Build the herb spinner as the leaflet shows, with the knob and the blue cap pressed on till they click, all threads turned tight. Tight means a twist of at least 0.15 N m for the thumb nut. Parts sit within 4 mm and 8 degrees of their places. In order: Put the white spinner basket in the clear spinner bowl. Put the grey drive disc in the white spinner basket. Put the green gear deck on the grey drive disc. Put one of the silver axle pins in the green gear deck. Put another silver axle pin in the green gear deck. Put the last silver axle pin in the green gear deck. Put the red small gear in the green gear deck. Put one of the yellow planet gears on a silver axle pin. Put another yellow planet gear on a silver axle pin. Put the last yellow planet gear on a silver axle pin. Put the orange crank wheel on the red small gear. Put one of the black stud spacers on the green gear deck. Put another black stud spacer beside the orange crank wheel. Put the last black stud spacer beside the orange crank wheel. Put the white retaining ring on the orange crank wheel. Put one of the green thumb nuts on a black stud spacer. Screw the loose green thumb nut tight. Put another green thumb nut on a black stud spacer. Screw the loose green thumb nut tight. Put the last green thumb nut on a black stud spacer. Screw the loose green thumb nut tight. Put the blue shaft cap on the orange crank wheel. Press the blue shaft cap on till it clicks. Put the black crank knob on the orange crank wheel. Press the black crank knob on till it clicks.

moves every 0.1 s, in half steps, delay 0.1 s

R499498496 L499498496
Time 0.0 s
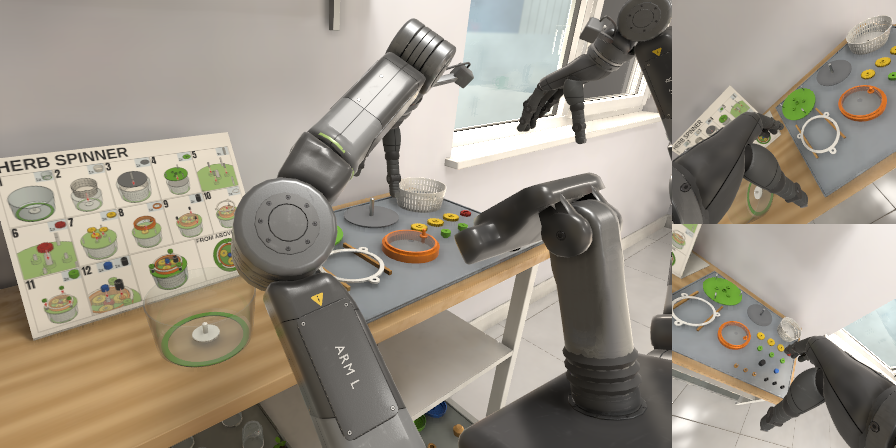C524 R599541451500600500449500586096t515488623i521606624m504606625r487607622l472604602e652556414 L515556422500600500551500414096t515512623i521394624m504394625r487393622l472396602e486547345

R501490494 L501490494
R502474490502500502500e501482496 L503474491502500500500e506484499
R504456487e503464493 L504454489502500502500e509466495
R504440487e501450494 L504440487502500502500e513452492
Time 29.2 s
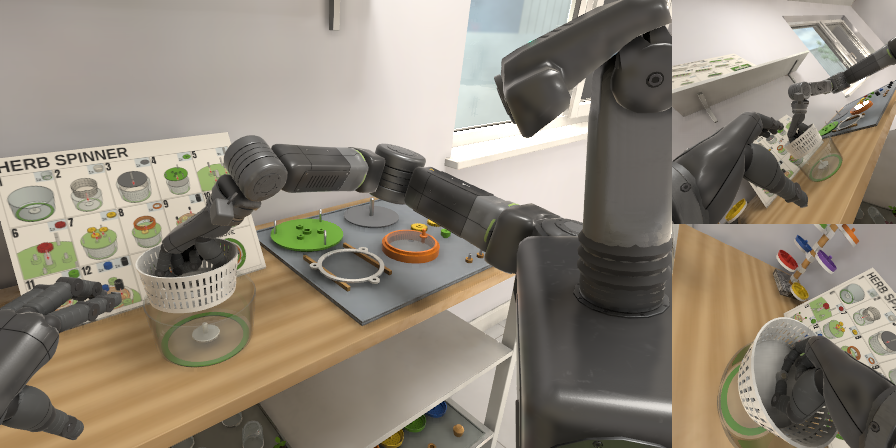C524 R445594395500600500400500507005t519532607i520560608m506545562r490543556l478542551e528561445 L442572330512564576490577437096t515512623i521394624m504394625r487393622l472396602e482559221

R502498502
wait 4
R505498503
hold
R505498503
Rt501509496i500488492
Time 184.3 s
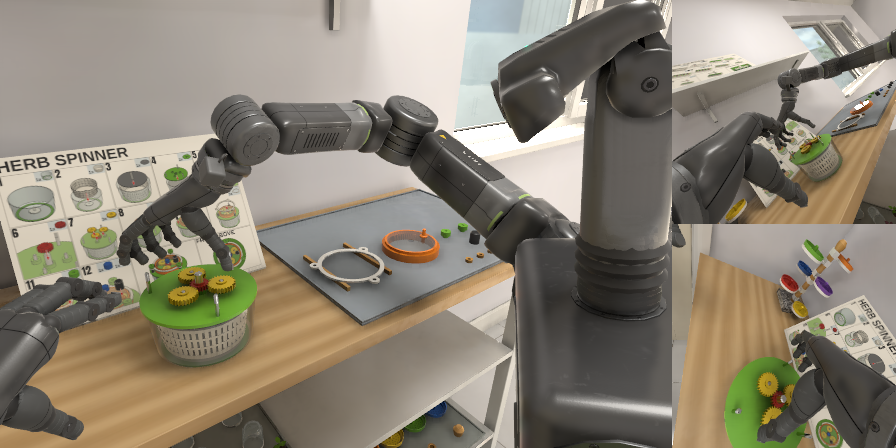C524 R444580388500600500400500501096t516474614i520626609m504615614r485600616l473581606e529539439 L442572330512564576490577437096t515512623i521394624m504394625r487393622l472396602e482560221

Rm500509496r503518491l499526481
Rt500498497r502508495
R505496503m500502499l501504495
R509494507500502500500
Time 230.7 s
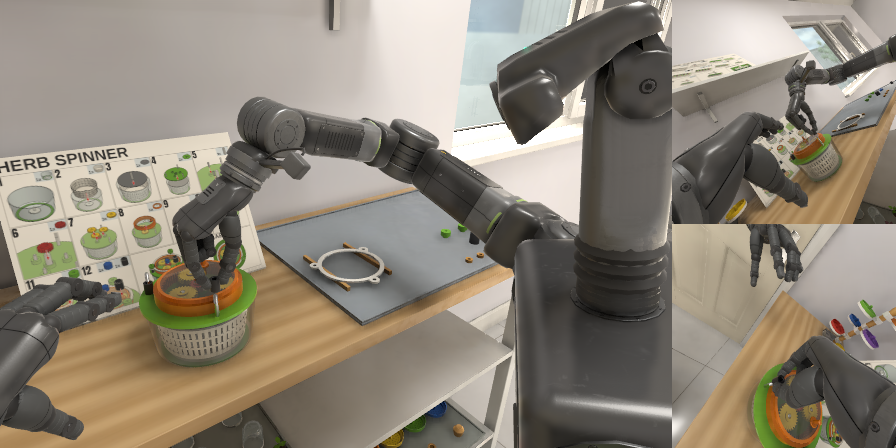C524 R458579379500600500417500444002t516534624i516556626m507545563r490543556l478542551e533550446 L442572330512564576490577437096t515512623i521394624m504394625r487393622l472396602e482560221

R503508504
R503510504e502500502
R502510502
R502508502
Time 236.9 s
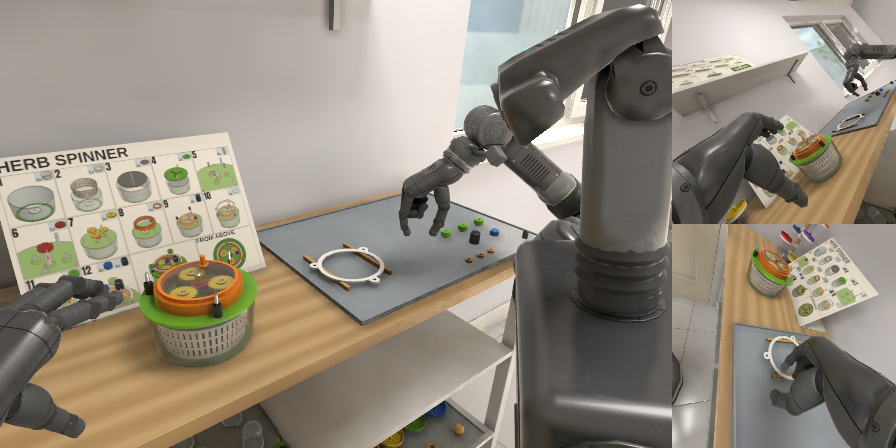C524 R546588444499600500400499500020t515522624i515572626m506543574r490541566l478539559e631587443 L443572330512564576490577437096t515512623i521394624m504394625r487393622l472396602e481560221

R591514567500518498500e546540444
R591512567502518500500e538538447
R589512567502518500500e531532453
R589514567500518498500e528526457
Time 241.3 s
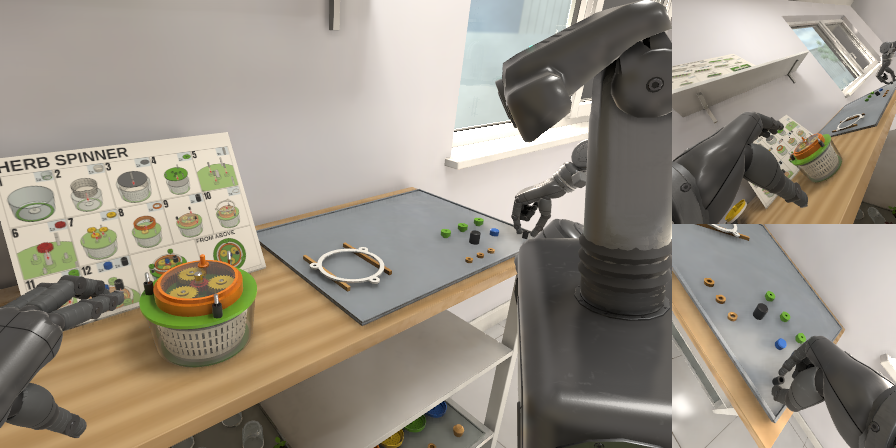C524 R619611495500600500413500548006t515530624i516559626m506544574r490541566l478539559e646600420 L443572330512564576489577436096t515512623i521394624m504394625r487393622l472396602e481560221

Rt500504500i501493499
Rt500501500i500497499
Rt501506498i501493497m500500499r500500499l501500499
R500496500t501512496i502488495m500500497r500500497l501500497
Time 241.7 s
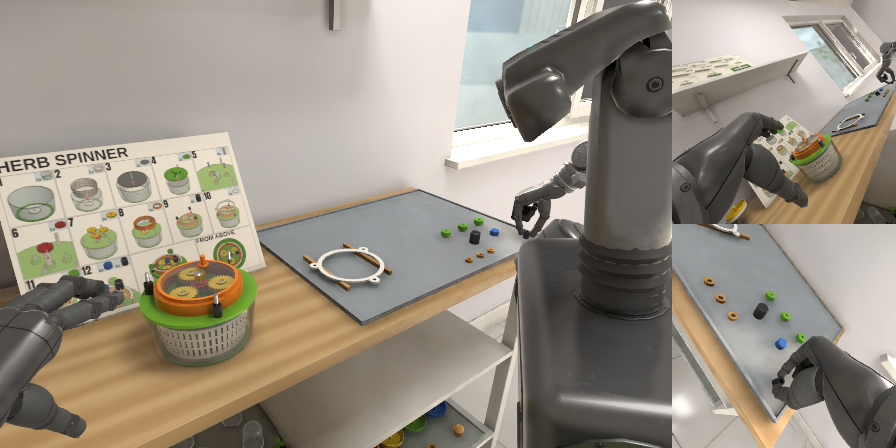C524 R619611495500600500413500548004t515531624i516556626m506544574r490541566l478539559e646600420 L443572330512564576489577437096t515512623i521394624m504394625r487393622l472396602e481560221

R500484500t501515495i502486495
R498468498m500500497r500500497l501501497
R491454495m500500497r500500497
R485448492t502513496m500500497l501501498
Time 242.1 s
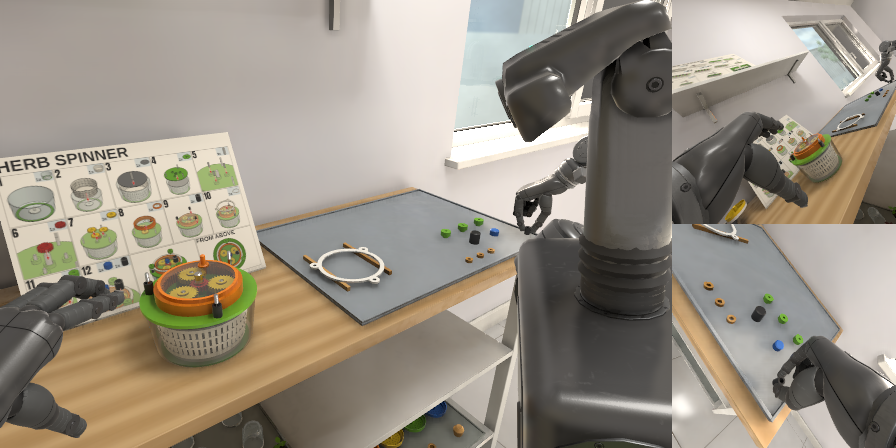C524 R619607495500600500413500549002t515533624i516555626m506544571r490540563l479540556e646598421 L443572330512564576489577436096t515512623i521394624m504394625r487393622l472396602e481560221

R476456488m500500497r500500497l500500498e496490513
R465466481
R439474469m500500497r500501497l500500498
R414478457500498500500
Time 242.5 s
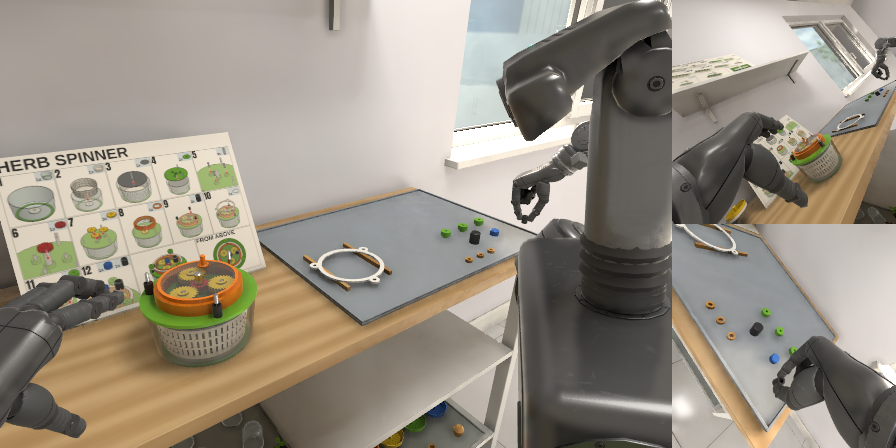C524 R614599492500600500413500549002t515533624i516555626m506544568r490540559l479540554e646596423 L443572330512564576489577437096t515512623i521394624m504394625r487393622l472396602e482560221

R401482449m500500497r500501498l500501498
R396482445
R394482446498498502500m500501498r500501498l500501499e488504516
R394482446e485500523
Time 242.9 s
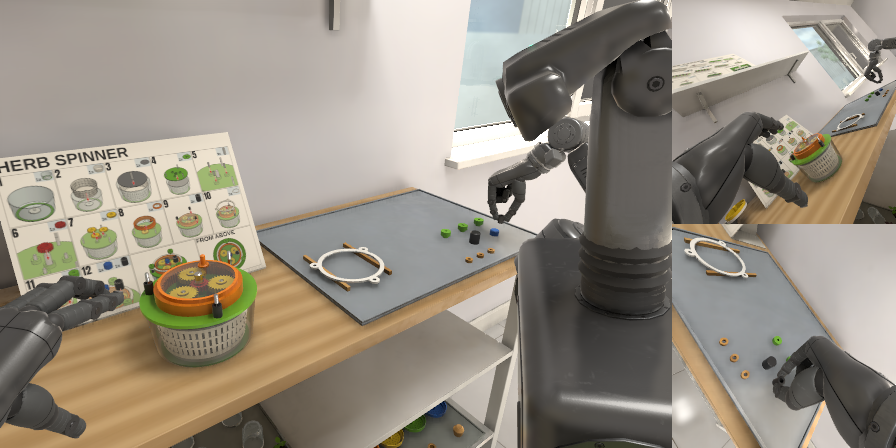C524 R591596481500600500412500547002t515533624i516555626m506544564r490542557l478541551e645597424 L443572330512564576489577437096t515512623i521394624m504394625r487393622l472396602e481560221

R395482448e482496529
R397482447500498500500e485486531
R397484447e480482538
R396484445e475474544
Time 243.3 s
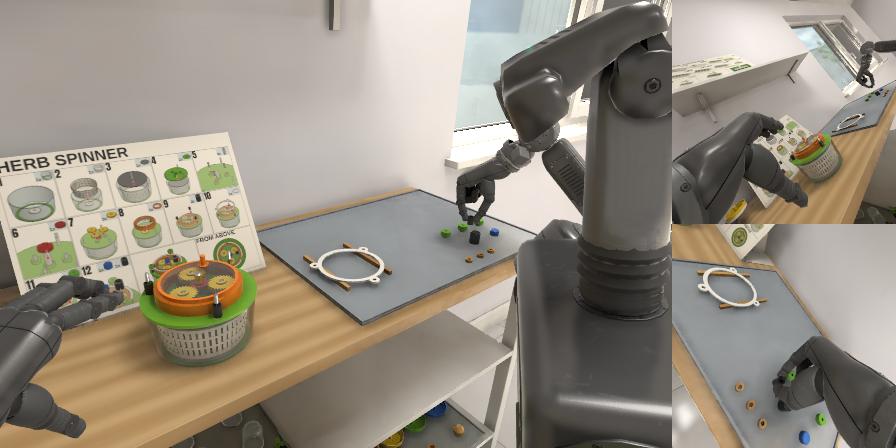C524 R570592471501600500411500546003t515533624i516555626m506545564r490542556l478541551e641595430 L443572330512564576489577437096t515512623i521394624m504394625r487393622l472396602e482560221

R397484447e466470552
R397482447500498502500
R397480447
R398482445498498500500
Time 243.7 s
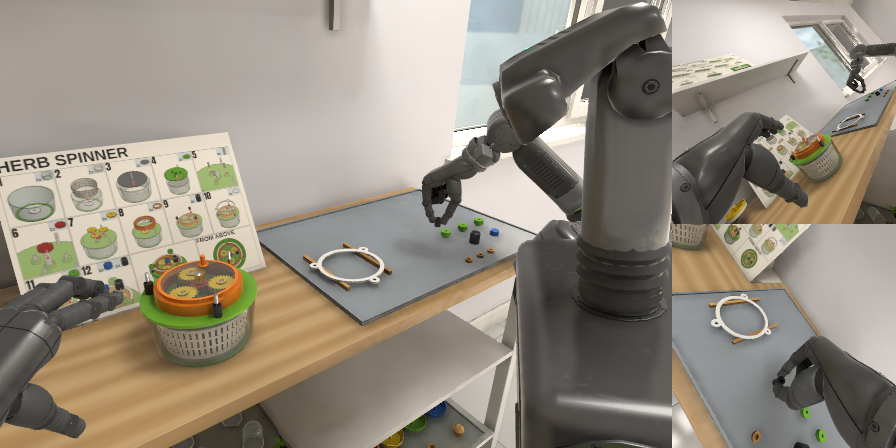C524 R549589460500600501411500546003t515533624i516555626m506545564r490542556l478541551e633587441 L443572330512564576489577436096t515512623i521394624m504394625r487393622l472396602e481560221

R396482445498498500500
R397482447
R399482447
R399482447500498502500
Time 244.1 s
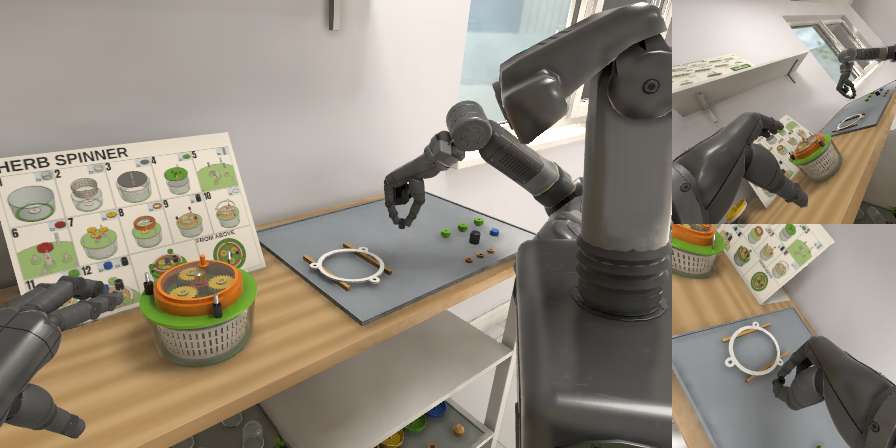C524 R531586451501600500411501545003t515533624i516555626m506545564r490542556l478541551e622579451 L443572330512564576490577436096t515512623i521394624m504394625r487393622l472396602e481560221

R398482445
R398482445
R398482445e380452525
R399482447500498500500e382452512
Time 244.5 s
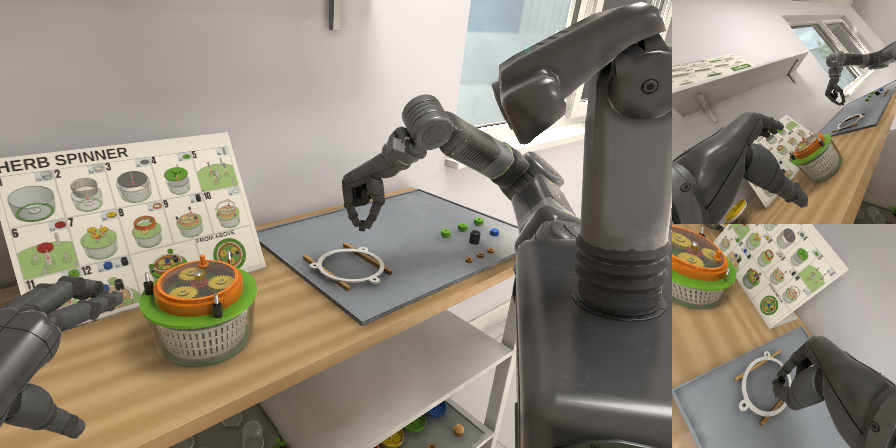C524 R510583440500600500410500544003t515533624i516555626m506545564r490542556l478541551e599569461 L442572330512564576490576436096t515512623i521394624m504394625r487393622l472396602e481560221

R399482447e381452504
R399482447e382458496
R398482445e382462486
R400484445500498502500e387466477
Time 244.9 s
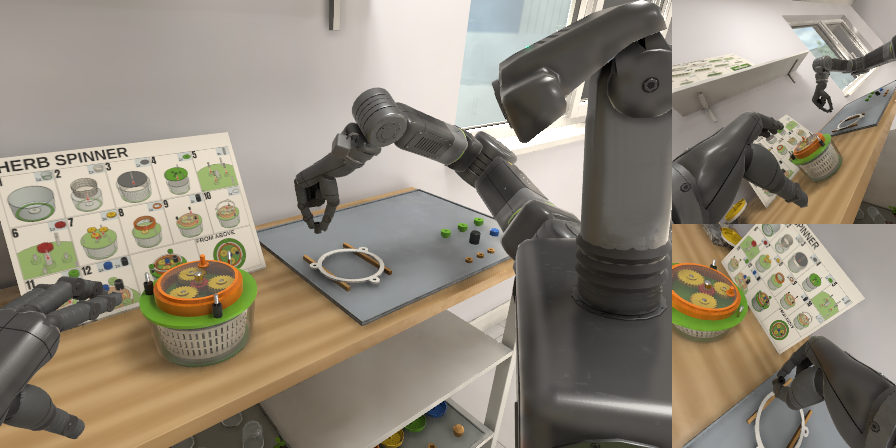C524 R489580430501600500410501543003t515533624i516555626m506545564r490542556l478541551e575559463 L442572330512564576490577436096t515512623i521394624m504394625r487393622l472396602e481560221

R403486446e396470472
R401486447t503514496m500500499r499501500l500501500
R401490447
R405496450500498502500
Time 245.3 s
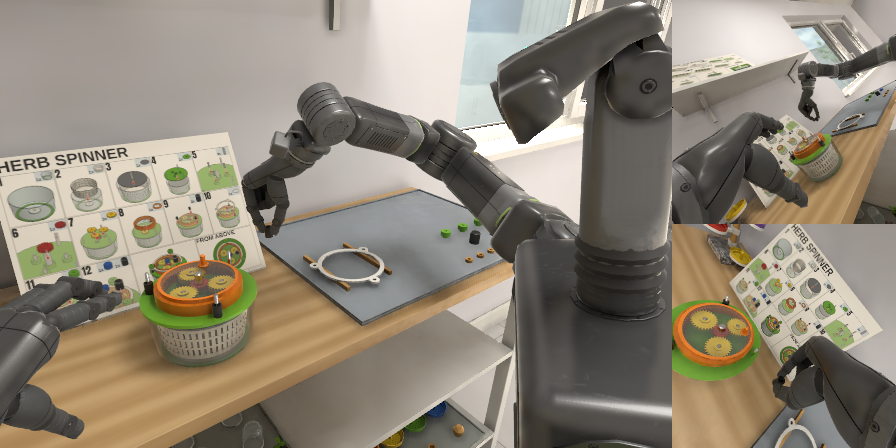C524 R465577418501600500409501542003t515533624i516555626m506545563r490543556l478542551e547552455 L442572330512564576490577437096t515512623i521394624m504394625r487393622l472396602e482560221

R429500462
R460504480
R487506492
R498506498
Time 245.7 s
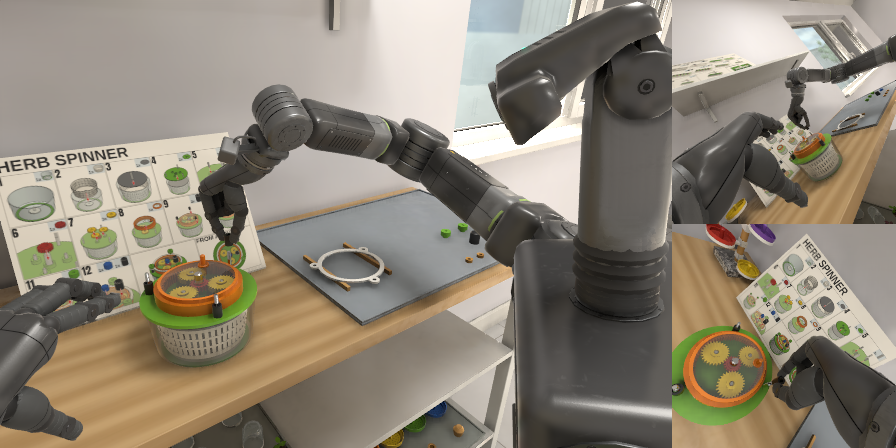C524 R455578412500600500409500542003t516533624i516555626m506545563r489543556l478542551e538551450 L442573330512564576490577437096t515512623i521394624m504394625r487393622l472396602e482560221

hold
R502500502
hold
hold
hold
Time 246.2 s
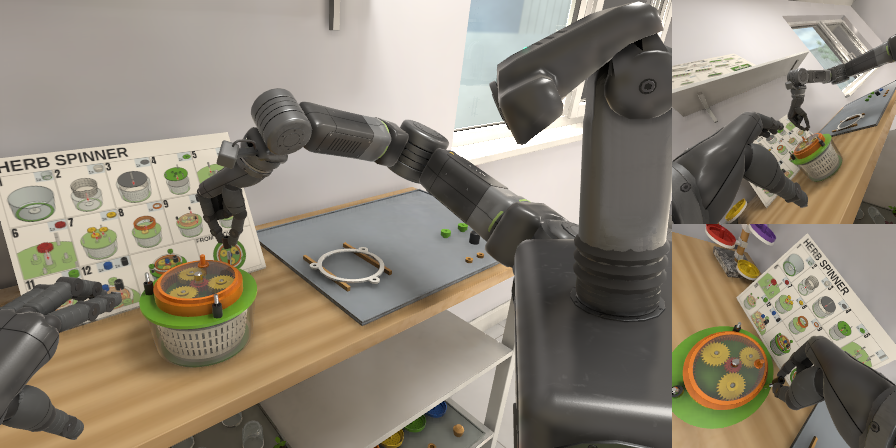C524 R455579412500600500409500542003t516533624i516555626m506545563r489543556l478542551e538551450 L442572330512564576490577437096t515512623i521394624m504394625r487393622l472396602e482560221

hold
hold
R506498501
hold
hold
R502498502
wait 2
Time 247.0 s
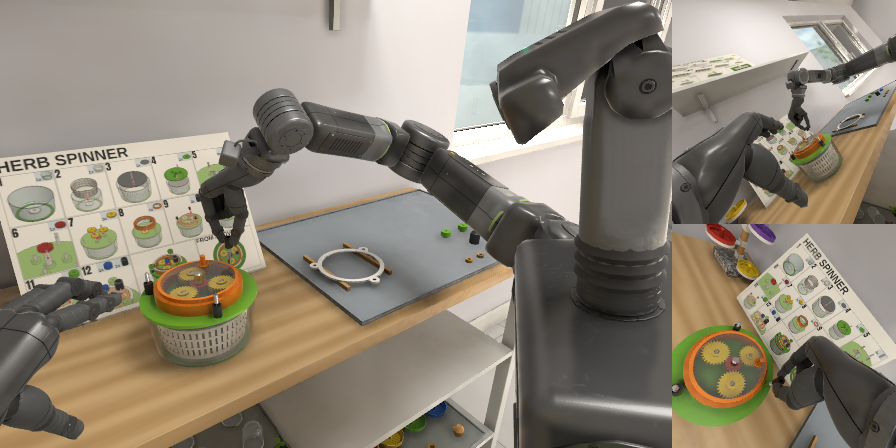C524 R455579412500600500409500542003t516533624i516555626m506545563r489543556l478542551e538551450 L442572330512564576490577437096t515512623i521394624m504394625r487393622l472396602e482560221

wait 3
R502500502
R502504502
R501508504
R501510504
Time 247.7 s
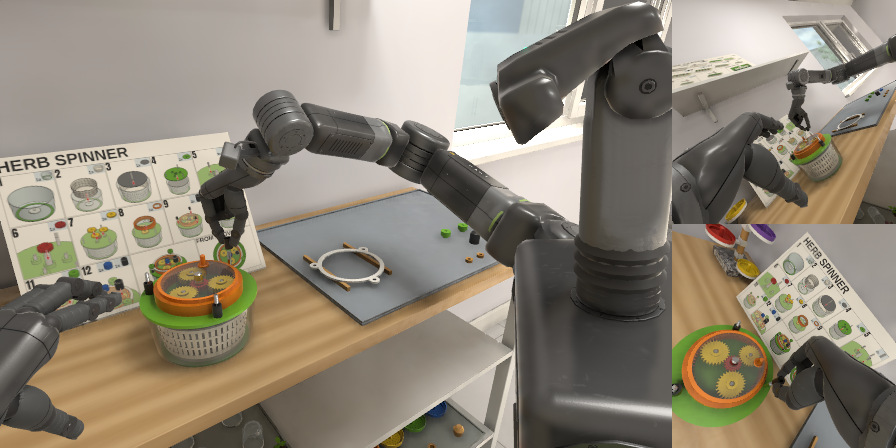C524 R455580413500600500409500542003t516533624i516555626m506545563r489543556l478542551e538552450 L442572330512564576490577437096t515512623i521394624m504394625r487393622l472396602e482560221

R501510504
R502510502
R504510499
R504510499
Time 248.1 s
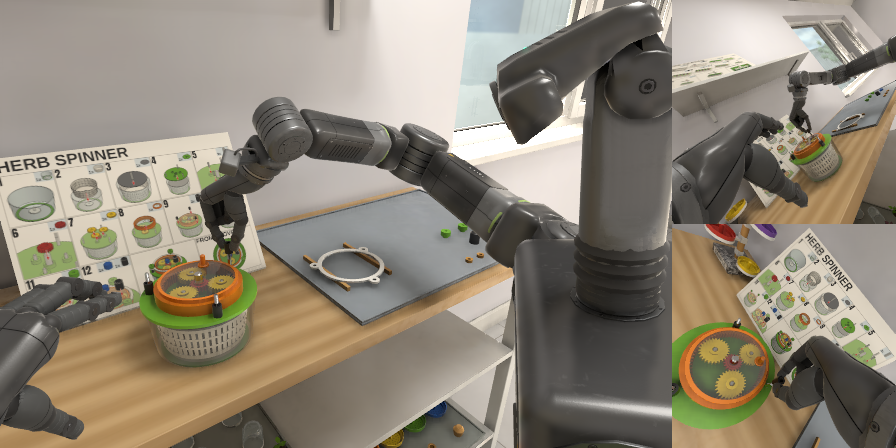C524 R455582413500600500409500542003t516533624i516555626m506545563r489543556l478542551e539553451 L442572330512564576490577437096t515512623i521394624m504394625r487393622l472396602e482560221

R502510502
R502510502t501513496
R502510502e500500500
R502510500e500500500
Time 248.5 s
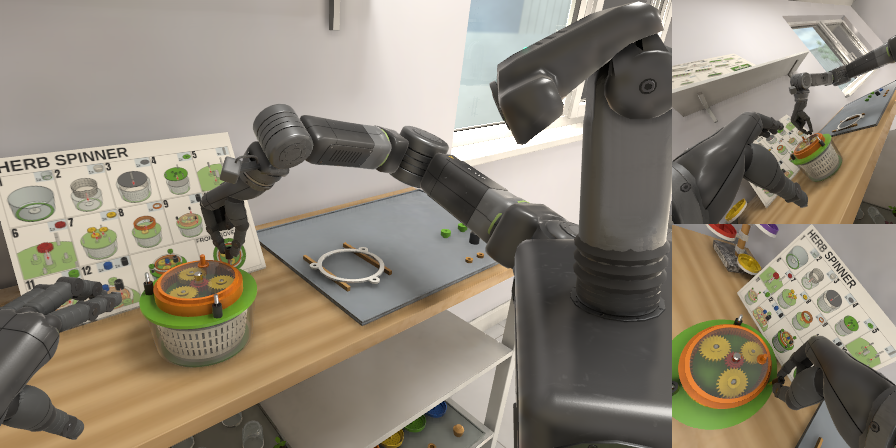C524 R455585413500600500409500542003t515533624i516555626m506545563r489543556l478542551e539554451 L442572330512564576490577437096t515512623i521394624m504394625r487393622l472396602e482560221

R502510500
R502510500
R502510502
R502510502
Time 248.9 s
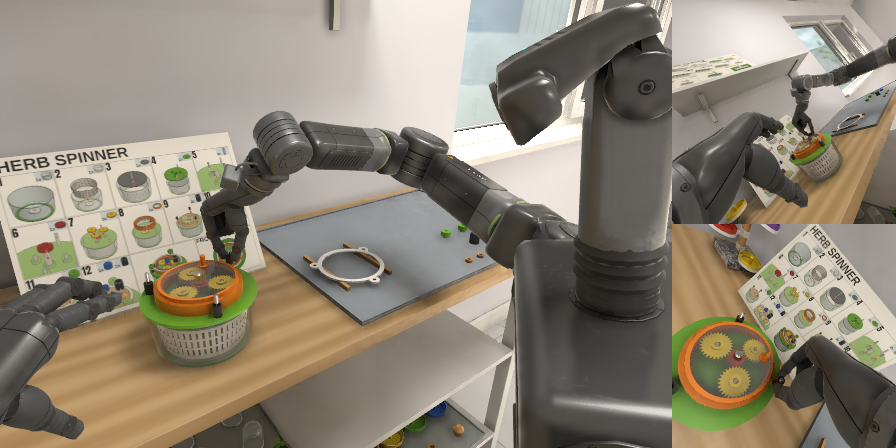C524 R455587413500600500409500542003t515533624i516555626m506545563r489543556l478542551e539555451 L442572330512564576490577437096t515512623i521394624m504394625r487393622l472396602e482560221

R502510502
R502510500
R502510500
R502510502
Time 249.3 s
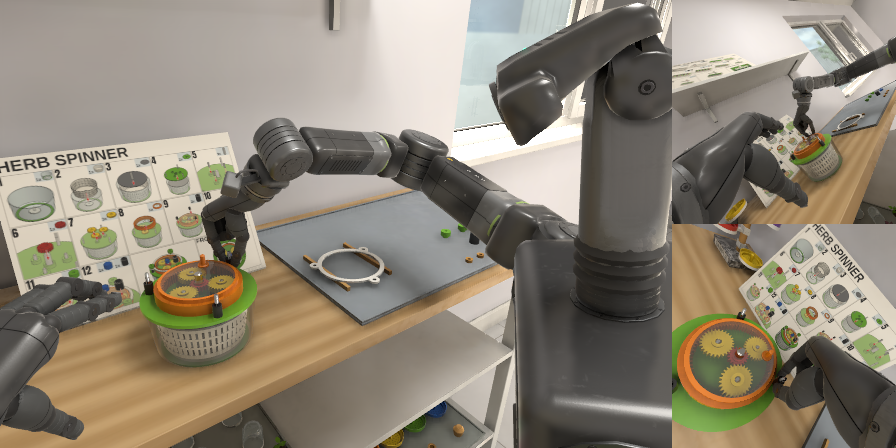C524 R455590413500600500409500542003t515533624i516555626m506545563r489543556l478542551e539556452 L442572330512564576490577437096t515512623i521394624m504394625r487393622l472396602e482560221

R504508501
hold
R502498500
hold
